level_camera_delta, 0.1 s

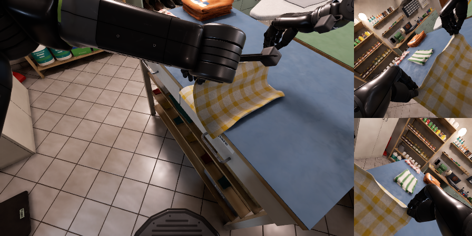R 297 317 503, -13 98 17, -60 -21 77, 0, tips 15 37 125, 21 51 126, 4 50 125, -12 47 122, -27 49 110. L 65 317 364, -1 98 21, 5 21 -98, 0, tips 14 -39 125, 21 -50 126, 3 -50 125, -12 -46 121, -28 -49 109. Base. Head 0 49. Camera 1306, 0 81 58, 100 0 0

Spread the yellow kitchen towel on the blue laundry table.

R492523515495500496500t501518494i499489496m500497498l500500500 L491522515493500500500t502482494i499509496m500504498r500500500l500499500 B500500500 E500499
